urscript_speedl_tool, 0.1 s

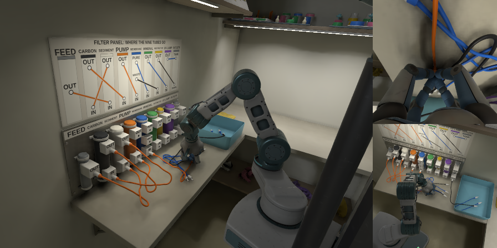R 84 599 950, 14 91 40, -44 -30 84, 4, tips 0 -15 154, 14 0 154, 0 8 152, -8 0 151. Base. Camera 1472, 3 40 92, 100 -8 0

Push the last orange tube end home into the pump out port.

speedl(in_tool([-0.003, 0.010, -0.040, 0.00, 0.00, 0.00]), a=5)
rq_move(255)
set_thumb([0.000, 0.000, 0.000])
set_index([0.000, 0.000, 0.000])
set_middle([0.000, 0.000, 0.000])
set_ring([0.000, 0.000, 0.000])
set_base([0.000, 0.000, 0.00])
